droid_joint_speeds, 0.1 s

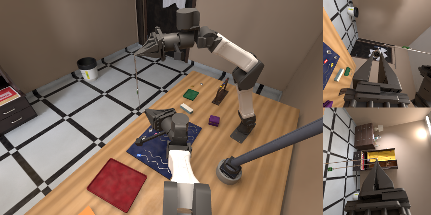R joints 47 24 39 34 82 88, 389 146 485, 58 81 -11, 4 11 99, 0. L joints 49 -30 155 -33 122 -89, 364 141 231, 95 -30 -4, 3 -1 100, 18. Camera -23 472 737, 50 -54 -68, -72 -69 2

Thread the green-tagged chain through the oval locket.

[0.00, 0.00, 0.00, 0.00, 0.00, 0.00, 1.00, 0.00, -0.01, 0.00, 0.00, 0.00, 0.00, 0.79]
